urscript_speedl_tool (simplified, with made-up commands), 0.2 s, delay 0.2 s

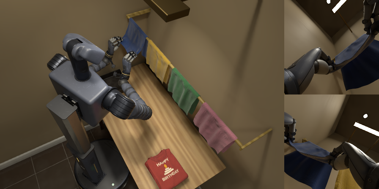R -20 1028 1111, 59 -29 75, -36 -93 -8, 0, tips 16 43 123, 21 56 126, 4 55 125, -12 50 122, -28 51 109. L -109 1039 1268, 78 -37 50, 29 93 23, 0, tips 14 -39 126, 21 -50 125, 4 -48 126, -12 -47 122, -28 -49 109. Base. Camera 2248, 3 81 59, 100 -4 0

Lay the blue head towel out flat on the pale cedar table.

right: speedl(in_tool([0.013, 0.126, -0.059, 0.18, 0.08, 0.09]), a=5)
right: rq_move(255)
right: set_thumb([0.000, 0.000, 0.000])
right: set_index([0.000, 0.000, 0.000])
right: set_middle([0.000, 0.000, 0.000])
right: set_ring([0.000, 0.000, 0.000])
right: set_little([0.000, 0.000, 0.000])
left: speedl(in_tool([-0.011, -0.135, -0.060, -0.23, 0.00, -0.01]), a=5)
left: rq_move(255)
left: set_thumb([0.000, 0.000, 0.000])
left: set_index([0.000, 0.000, 0.000])
left: set_middle([0.000, 0.000, 0.000])
left: set_ring([0.000, 0.000, 0.000])
left: set_little([0.000, 0.000, 0.000])
set_base([0.000, 0.000, 0.00])
